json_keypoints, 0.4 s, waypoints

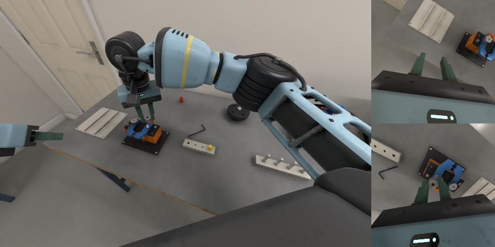R 528 37 143, -1 1 -100, -15 99 1, 24. L 498 313 160, 57 -14 -81, -26 -97 -1, 38. Base. Head -14 47. Camera 193 -18 447, 66 -16 -73, -24 -97 0
{"right": {"points": [529.2, 36.0, 263.1, 531.8, 15.7, 142.9, 525.0, 58.9, 143.4]}, "left": {"points": [429.5, 330.5, 257.1, 490.2, 285.1, 159.7, 505.2, 341.2, 160.2]}, "base": [0.0, 0.0, 0.000], "head": [-0.240, 0.820]}

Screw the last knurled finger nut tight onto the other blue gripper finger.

{"right": {"points": [532.3, 41.4, 259.1, 533.6, 33.7, 139.0, 530.3, 53.4, 139.3]}, "left": {"points": [429.3, 330.4, 257.4, 490.0, 284.8, 160.0, 505.1, 341.0, 160.5]}, "base": [0.1, 0.1, 0.000], "head": [-0.239, 0.819]}
